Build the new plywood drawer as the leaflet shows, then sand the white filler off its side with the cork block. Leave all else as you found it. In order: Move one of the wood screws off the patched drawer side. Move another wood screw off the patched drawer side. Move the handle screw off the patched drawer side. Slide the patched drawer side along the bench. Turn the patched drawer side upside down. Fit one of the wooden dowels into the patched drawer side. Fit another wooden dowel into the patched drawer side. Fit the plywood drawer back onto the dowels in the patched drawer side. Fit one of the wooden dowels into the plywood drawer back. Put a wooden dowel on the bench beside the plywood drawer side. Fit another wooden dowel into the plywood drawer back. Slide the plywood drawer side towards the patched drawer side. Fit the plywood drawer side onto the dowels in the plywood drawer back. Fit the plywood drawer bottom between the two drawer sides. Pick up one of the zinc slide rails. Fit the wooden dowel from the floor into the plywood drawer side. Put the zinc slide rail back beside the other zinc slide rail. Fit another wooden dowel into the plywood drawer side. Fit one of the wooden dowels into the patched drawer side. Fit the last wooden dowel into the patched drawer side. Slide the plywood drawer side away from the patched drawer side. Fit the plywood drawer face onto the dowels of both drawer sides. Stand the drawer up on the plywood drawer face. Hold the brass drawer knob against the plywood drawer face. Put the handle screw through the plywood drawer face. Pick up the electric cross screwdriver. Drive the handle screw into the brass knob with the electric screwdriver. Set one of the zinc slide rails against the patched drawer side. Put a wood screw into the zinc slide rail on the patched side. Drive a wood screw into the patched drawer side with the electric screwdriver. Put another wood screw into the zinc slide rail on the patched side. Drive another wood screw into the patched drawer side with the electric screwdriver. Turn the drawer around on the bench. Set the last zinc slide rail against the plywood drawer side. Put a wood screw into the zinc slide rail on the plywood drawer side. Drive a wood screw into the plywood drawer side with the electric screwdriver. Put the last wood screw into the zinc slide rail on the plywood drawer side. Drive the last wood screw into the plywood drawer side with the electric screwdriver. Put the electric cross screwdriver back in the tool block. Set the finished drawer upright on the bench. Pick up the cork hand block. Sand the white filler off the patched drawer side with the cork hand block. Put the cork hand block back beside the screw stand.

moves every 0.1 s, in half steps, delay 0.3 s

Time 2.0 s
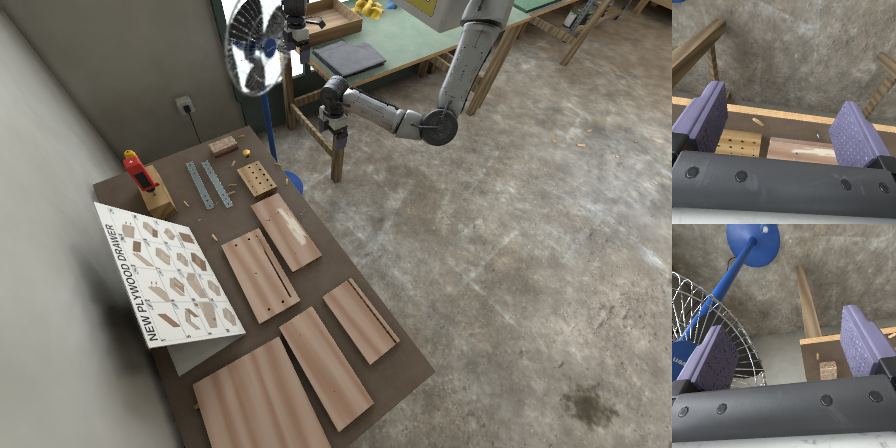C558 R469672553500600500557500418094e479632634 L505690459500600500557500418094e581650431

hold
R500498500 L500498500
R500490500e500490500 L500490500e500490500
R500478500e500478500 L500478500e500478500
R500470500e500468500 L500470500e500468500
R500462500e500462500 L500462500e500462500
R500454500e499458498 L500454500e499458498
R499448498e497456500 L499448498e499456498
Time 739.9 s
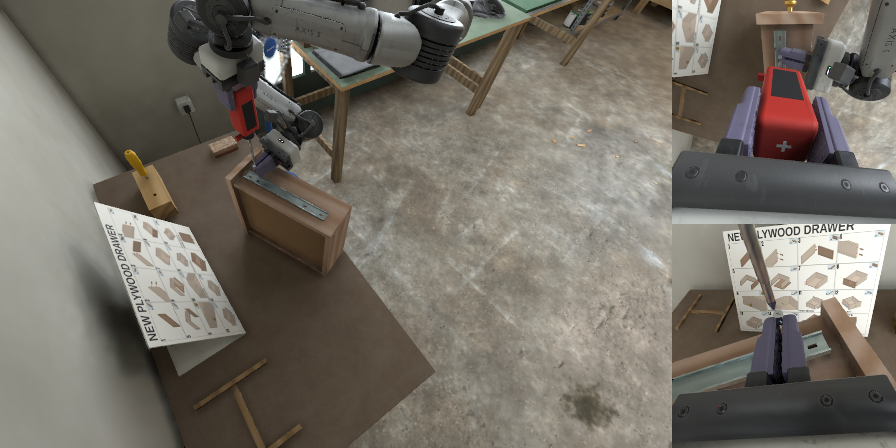C558 R456650383434520427426497567003e422595436 L456597383485598512565500576042e541570388

hold
hold
L499498498502496499500
L499500498502494499500
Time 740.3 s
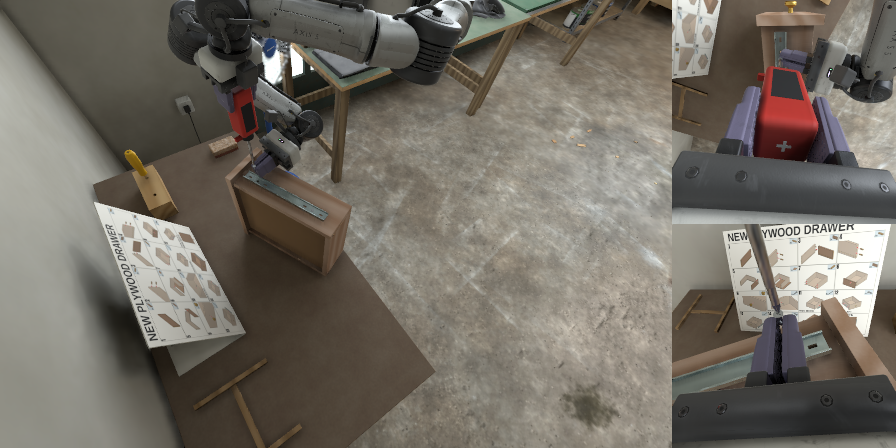C558 R456650383434520427426497567003e422595436 L455598383485598512565500576042e541570388

L499500498500494500500
L502500499500494500500
L502500499500492500500
L500502500500492500500
L499502498500494500500
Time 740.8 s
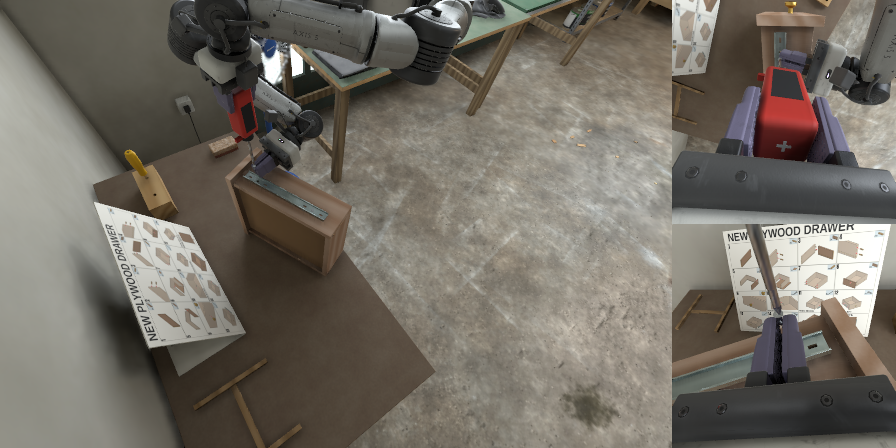C558 R456650383434520427426497567003e422595436 L455598383485598512563500578042e541570388

L499500498500494500500
L500500500500494500500
L500500500498494501500
L500500500
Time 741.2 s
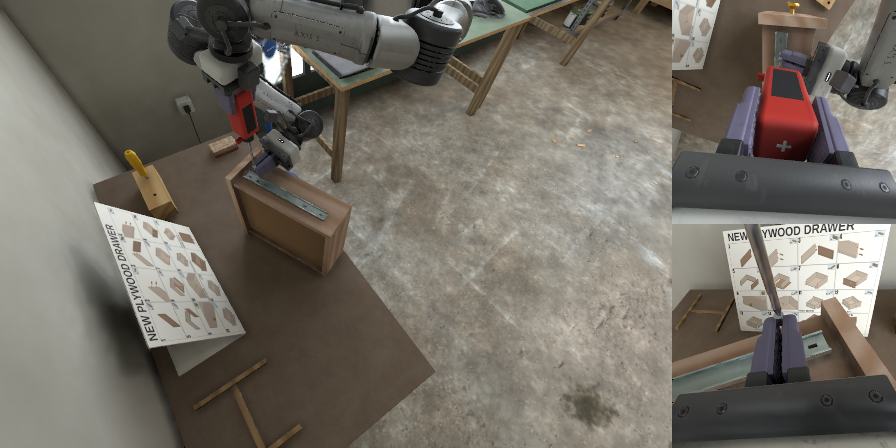C558 R456650383434520427426497567003e422595436 L455599383485598512559500581042e541571388

L499498498500500500500
hold
hold
L500500500500492500500
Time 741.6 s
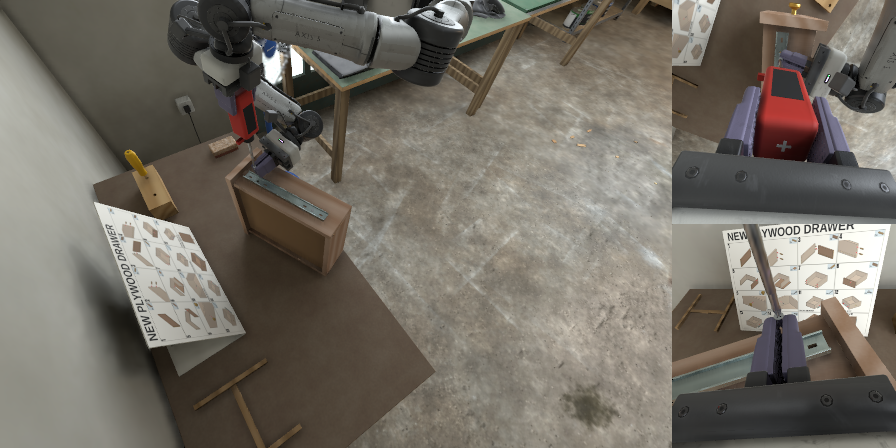C558 R456650383434521427426497567003e422595436 L455599382484598511556500583042e542570388

L500500500500484500500
L499500498500482500500
L499500498500484500500
L499500498500500500500
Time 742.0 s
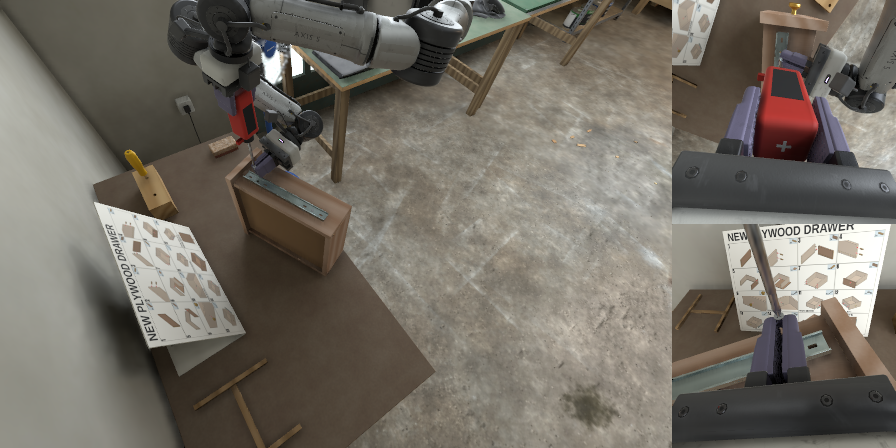C558 R456650383434520427426497567003e422595436 L455599382484598511554499584042e541570388

L500500500498518501500
L501500502498526501500
L501500502498528501500
L500500500500530500500
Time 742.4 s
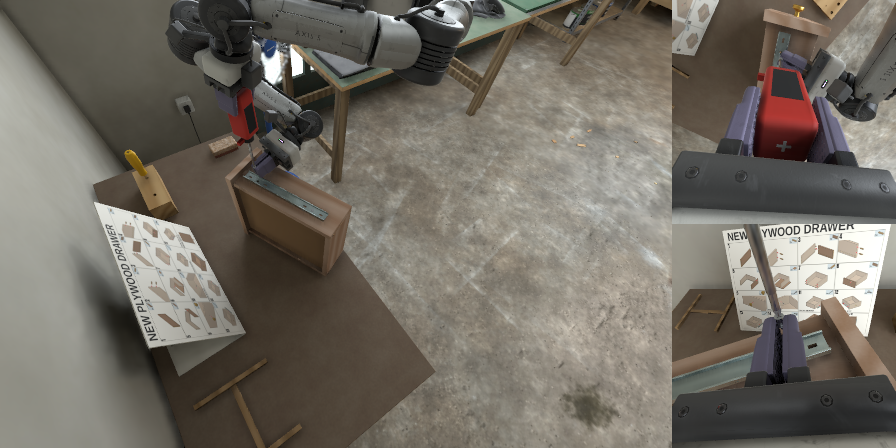C558 R456650383434521427426497567004e422595436 L455599382484598510547499588042e542570388

L501500502500526500500
L500502500500506500500
L500502500500486500500e504494499
R500498500498500501500 L499500498500478500500
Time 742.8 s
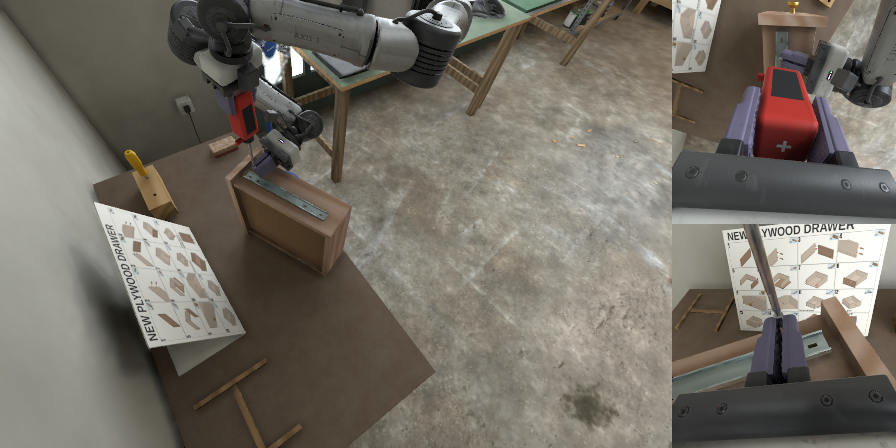C558 R456650383434521427426497567003e422595436 L455599382485598512564500577042e541571388

L499500498502478499500
L499502498502486499500
hold
hold
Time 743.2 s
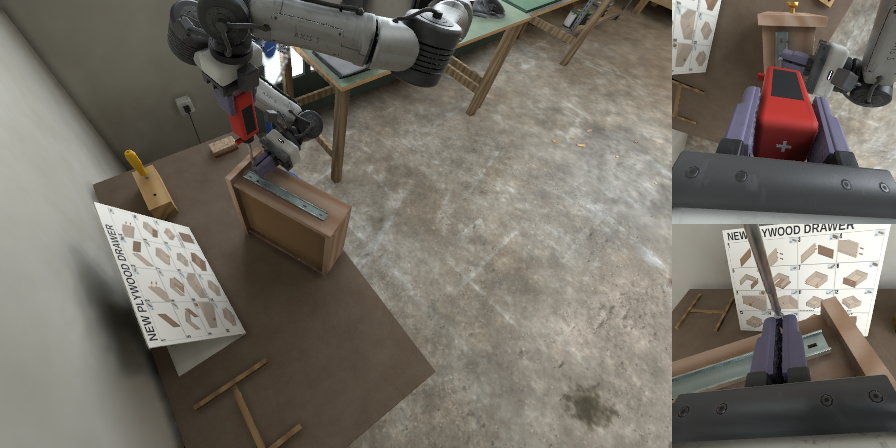C558 R456650383434520427425497567003e422595436 L455599382485598511561500579042e541571388

L500500500500500500500
hold
hold
hold
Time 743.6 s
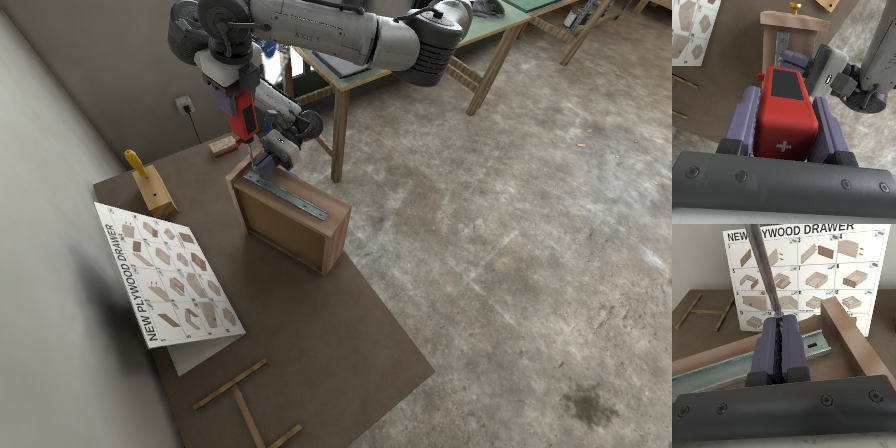C558 R456651383434520427426497567003e422595436 L455599382484598511556500583042e541571388

L500498500
L500494500
hold
L500492500
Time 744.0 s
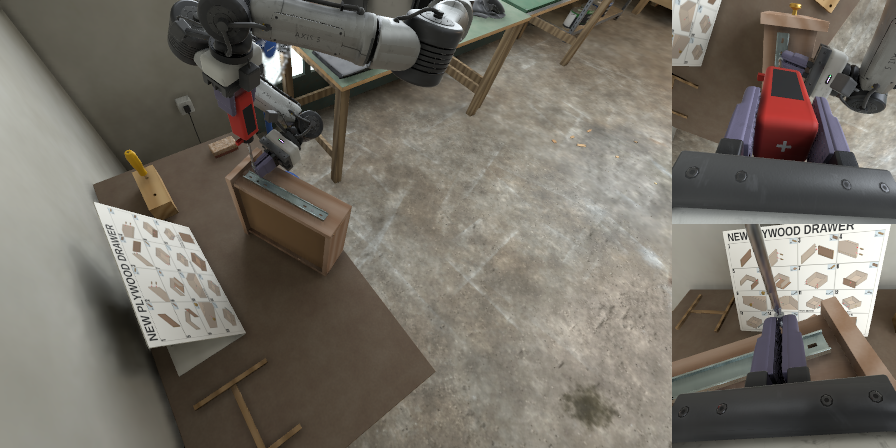C558 R456650383434520427426497567003e422595436 L455599382484598511556500583042e542571388

L500492500
hold
hold
L502496499
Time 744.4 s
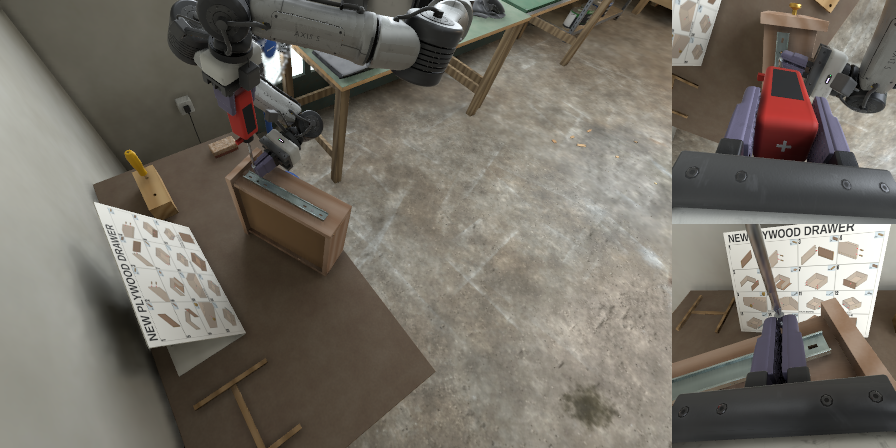C558 R456650383434520427426497567003e422595436 L455599382484598511556500583042e541570388

L500494497500504500500
L498494494504522499500
L496496491508542497500
L493500488508550497500
L492500489508552497500
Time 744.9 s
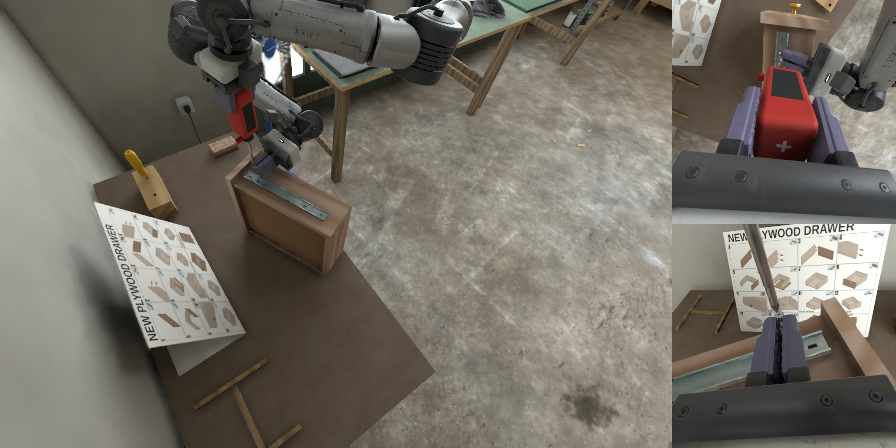C558 R456650383434520427426497567003e422595436 L455598382484598511557500582042e541570388

L493498490508552497500
L491498492509552498500
L490500490507552500500
L490500493506550498500
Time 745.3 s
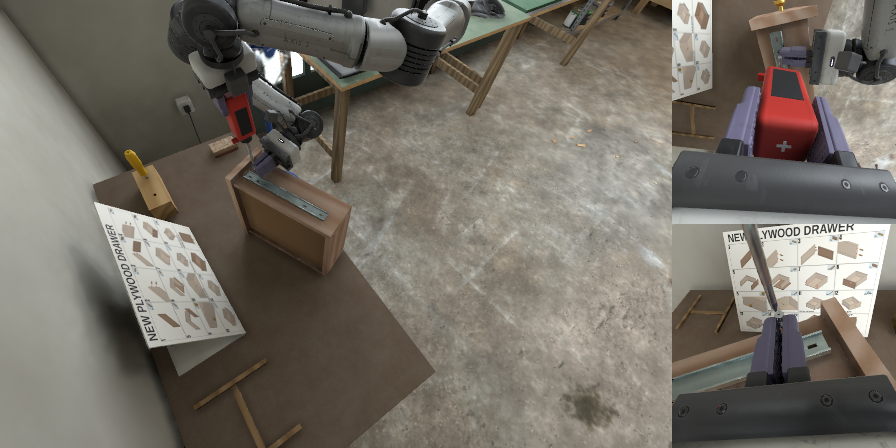C558 R456650383434520427426497567003e422595436 L454598380492597521581494559042e534572391

L495498496503532498500
hold
L500498497
hold
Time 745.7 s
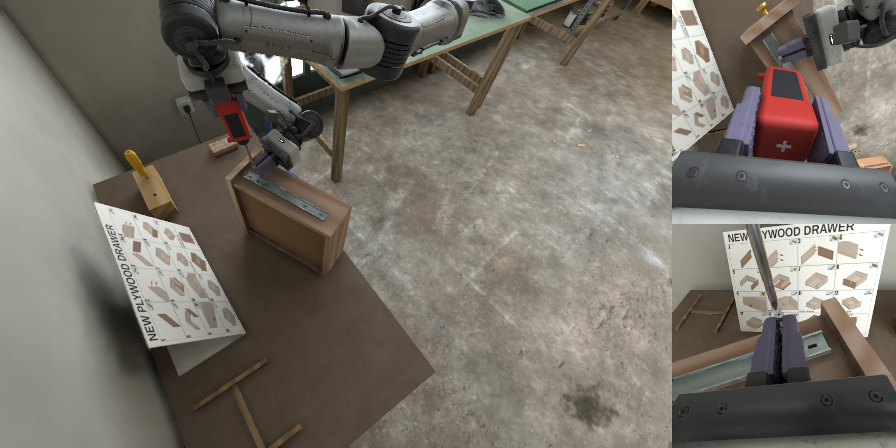C558 R456650383434520427426497567003e422595436 L452598378503596528597491524042e524573397

hold
L498500501500496500500
L498502501500490500500
L498502501499488498500
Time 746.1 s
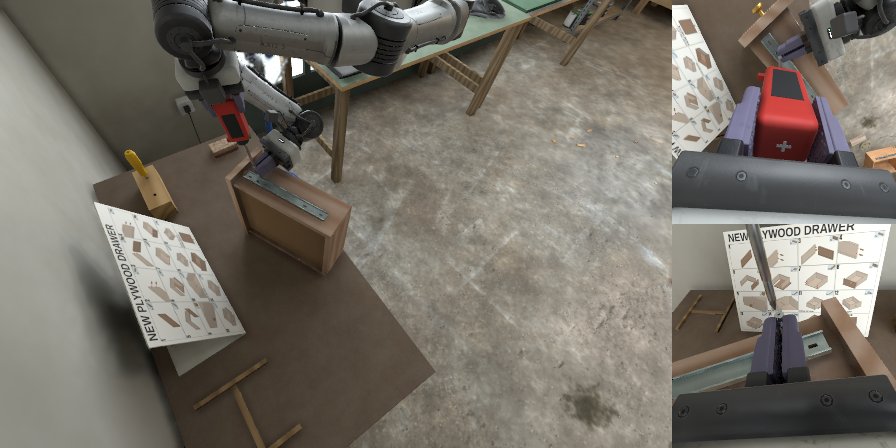C558 R456650383434520427426497567003e422595436 L452598378505596528598490519042e522573398

L498502501499490498500e502492499
L497500500500494500500
hold
hold
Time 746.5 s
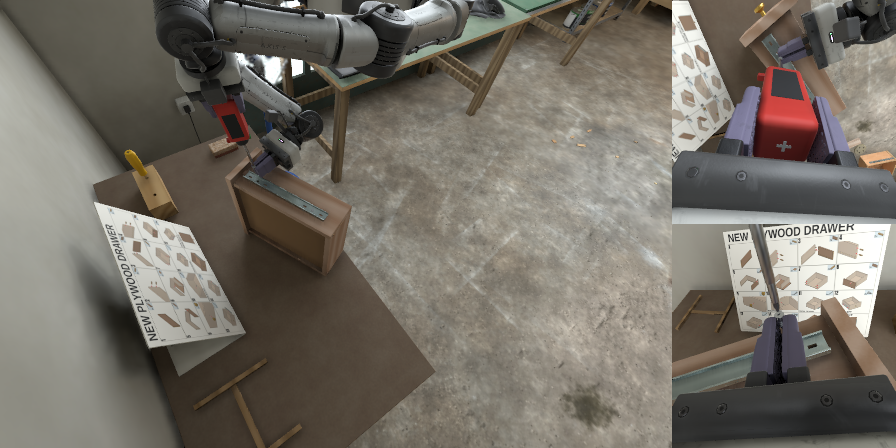C558 R456650383434520427426497567003e422595436 L451599378503596528596490524042e522573397

hold
L501498502
L503498500
hold
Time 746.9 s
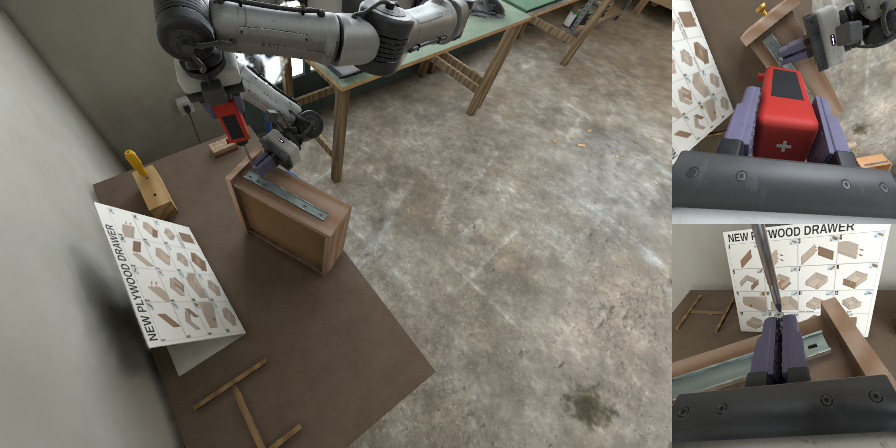C558 R456650383434520427426497567003e422595436 L451599378503596528596490527042e523572398

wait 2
L500500500
L500500500500504500500
L500500500
L500500500500504500500
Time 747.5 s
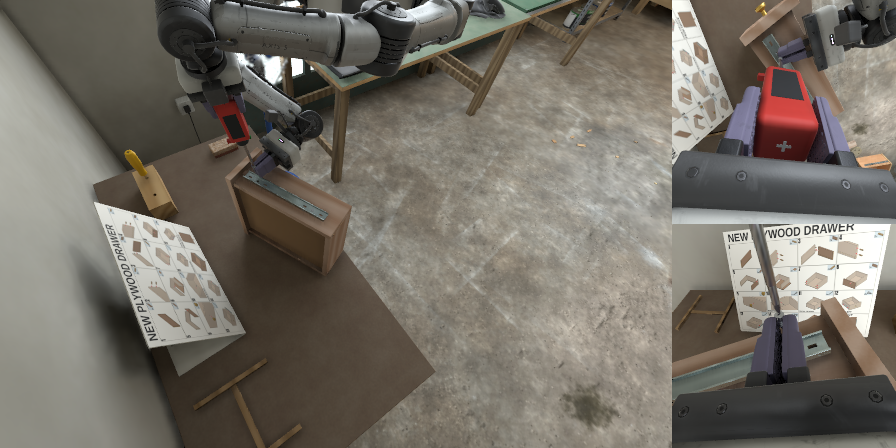C558 R456650383434520427426497567003e422595436 L451599378503596528596490527042e523573397

L500502500500498500500
L500502500500492497500
L500502500499488498500
L500500500500490497500
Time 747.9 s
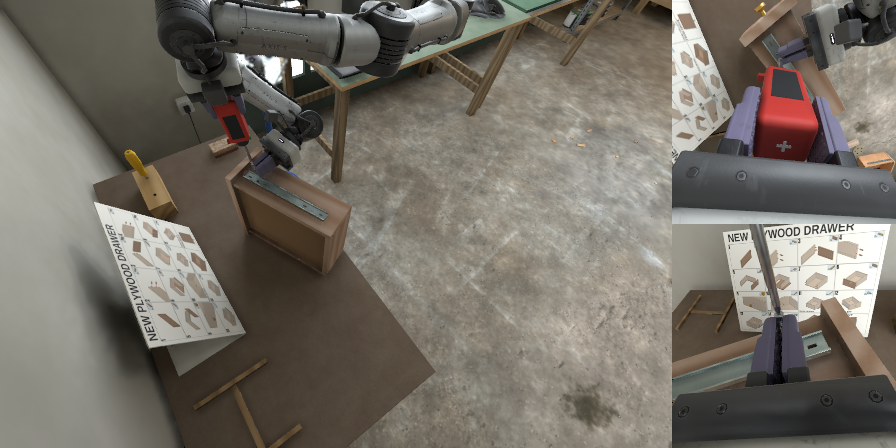C558 R456650383434520427426497567003e422595436 L451599378503596528596490524042e523573397

L500500500502494499500
hold
hold
hold
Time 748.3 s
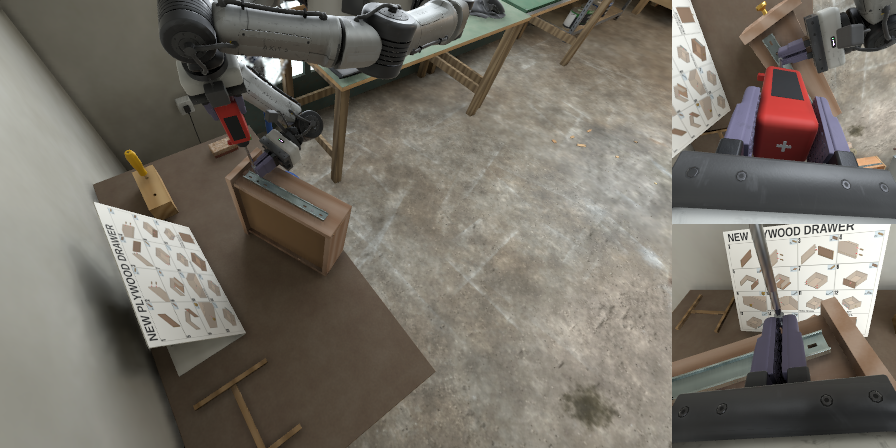C558 R456650383434520427426497567003e422595436 L451600378502596527594489531042e524573397

R499498498500500500517
hold
hold
hold
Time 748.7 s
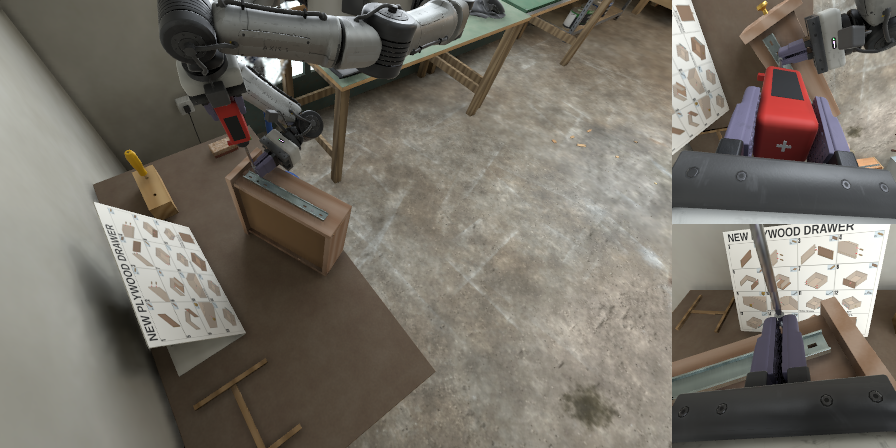C558 R456650383434520427426497567003e422595436 L451600378502596527594489532042e524573396

hold
hold
hold
hold
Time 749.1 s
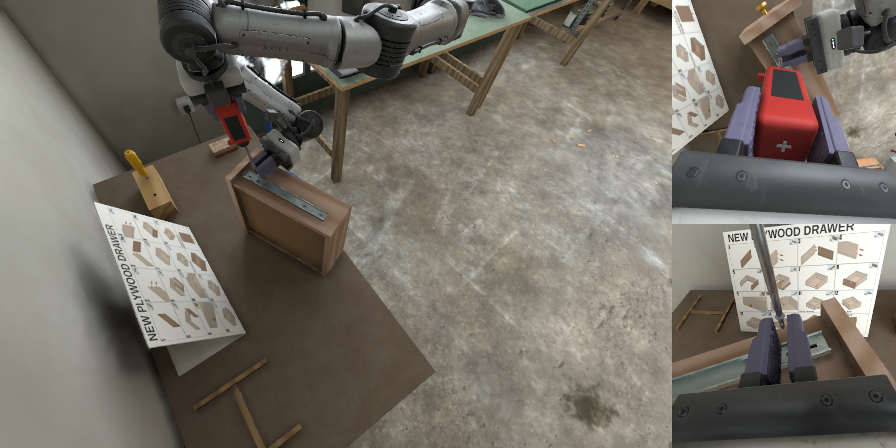C558 R456650383434520427426497567015e422595436 L451600379502596528594489532042e524573397

hold
hold
R511502512500500500520
R523504525 L500498500498498501500
R528504531 L504504502496484501500
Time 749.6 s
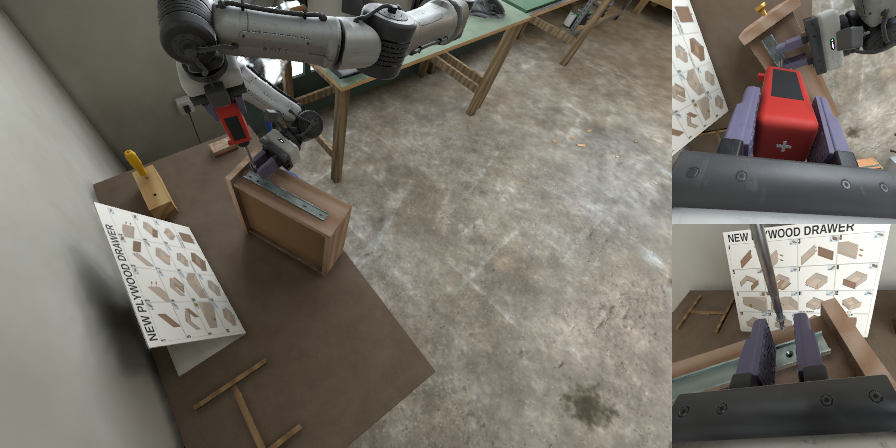C558 R456650383434520427426497567020e422595436 L451600379502596528594488532042e524573397

R525504527 L510510503494470502500
R516502515 L511512505494464502500
L510510507495464504500
R498500501 L509510508494464505500
